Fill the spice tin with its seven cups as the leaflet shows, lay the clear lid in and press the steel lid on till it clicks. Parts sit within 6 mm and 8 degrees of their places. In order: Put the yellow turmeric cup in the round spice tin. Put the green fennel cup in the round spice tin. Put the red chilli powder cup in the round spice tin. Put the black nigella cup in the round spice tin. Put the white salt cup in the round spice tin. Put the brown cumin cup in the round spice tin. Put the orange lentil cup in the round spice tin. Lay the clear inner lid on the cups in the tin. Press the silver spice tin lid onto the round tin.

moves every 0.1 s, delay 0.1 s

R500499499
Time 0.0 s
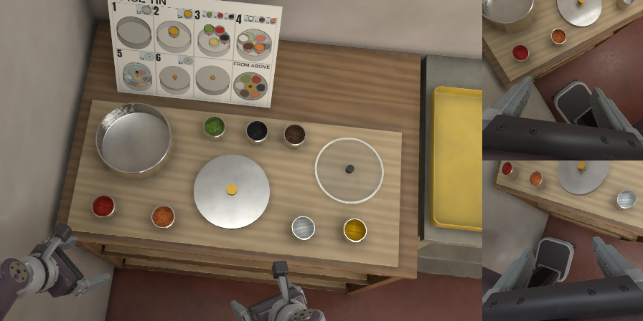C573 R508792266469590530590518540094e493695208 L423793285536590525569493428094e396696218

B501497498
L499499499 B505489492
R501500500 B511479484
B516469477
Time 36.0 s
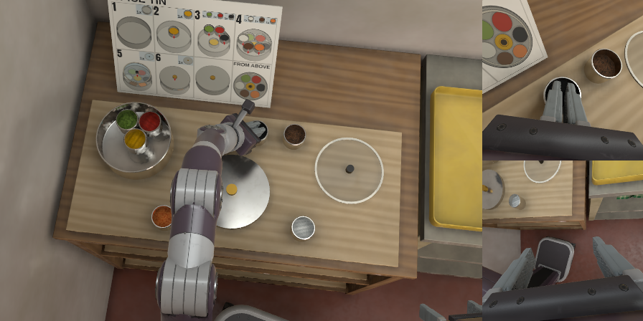C573 R601792260481590539598518507094e567695210 L514846376549577541564500423025e480748309

hold
hold
hold
L499495499
L499489499
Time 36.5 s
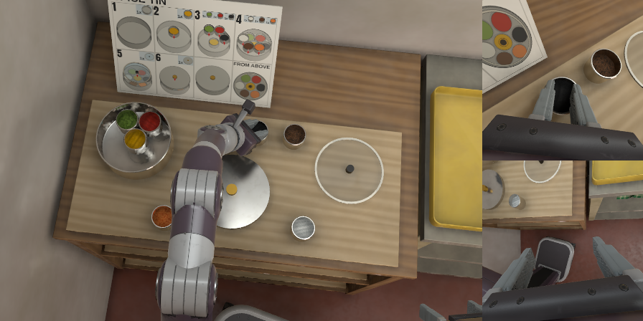C573 R601792260481590539598518507094e567695210 L514846376549577541564500423028e480748309

L496479499500499500500
L491471498500498500500
L481470496500497500500
L472472495500495500500
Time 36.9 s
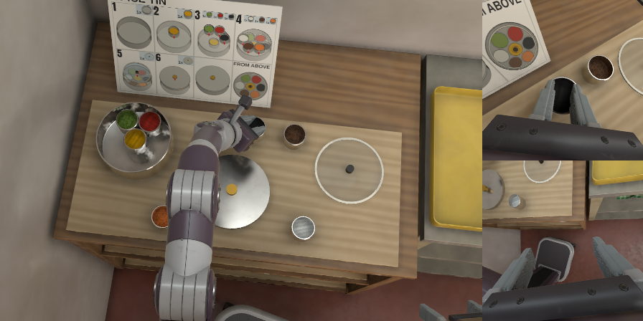C573 R601792260481590539598518507094e567695210 L511837375548577542566500425028e479741306

L461476495500493500500
L454481495500491500500
L451488494500490500500
L449492493500490500500
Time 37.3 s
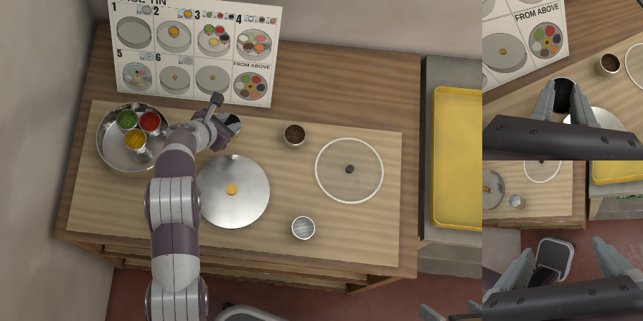C573 R601792260481590539598518507094e567695210 L493827374543576548574500433028e471732301

L448495493500490500500
L448497494500489501500
L448499493500489501500
L450500494500489500500
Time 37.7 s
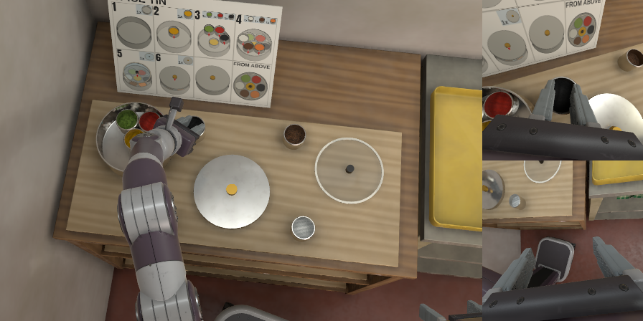C573 R601792260481590539598518507094e568695210 L471826372535576554584500445028e461729296

L455501494500490500500
L462501495500492500500
L469501496500493501500
L476501496500495501500
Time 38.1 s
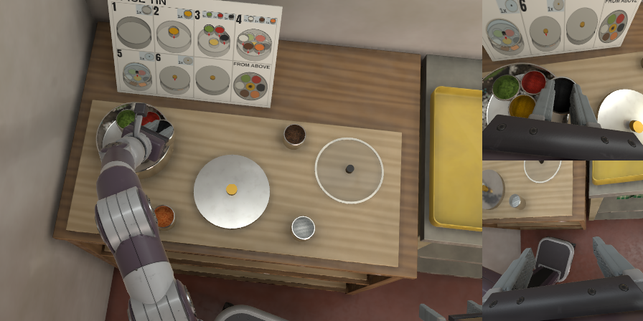C573 R601792260481590539598518507094e568695210 L453827370528576558590500457028e453730294

L484500497500496500500
L491500498
L496500499
L499499499
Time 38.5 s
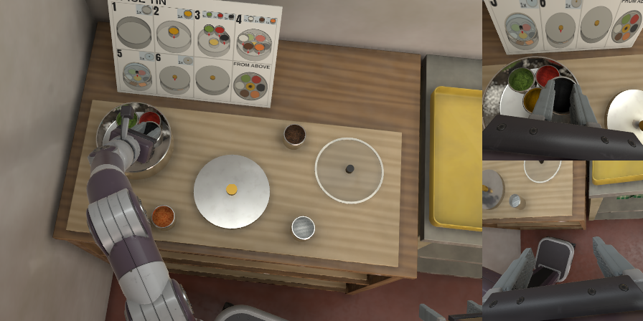C573 R601792260481590539598518507094e568695210 L446827369525576559592500461028e449730293

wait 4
L501499499
hold
L501498499
hold
hold
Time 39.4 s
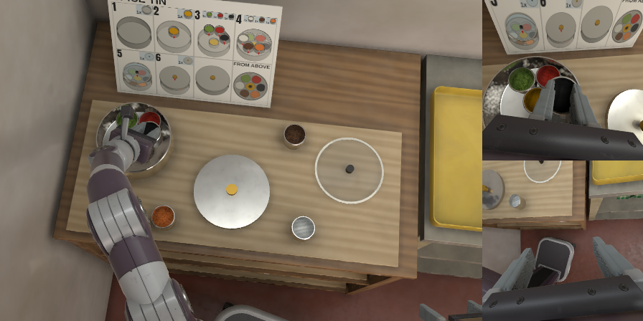C573 R601792260481590539598518507094e568695210 L446827369525576559592500461028e449730293

L502503498
L504507498
L506510498
L508511497
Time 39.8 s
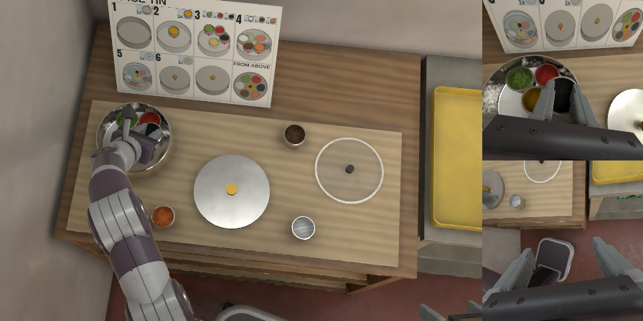C573 R601792260481590539598518507094e568695210 L447829369525576559592500461028e449731294

L507509497
L505508498
L503511499
L501515499
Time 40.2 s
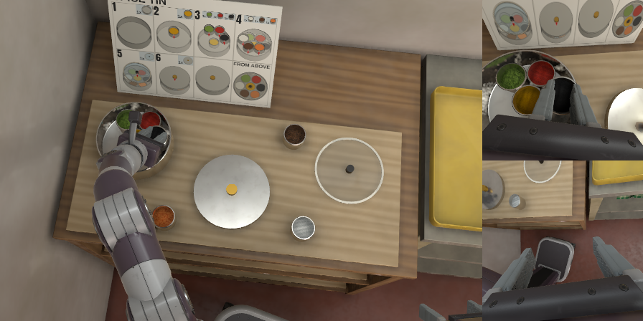C573 R601792260481590539598518507094e567695210 L450834368525576559592500461028e450734295

L500515500
L500514501
L500512501
L500510501
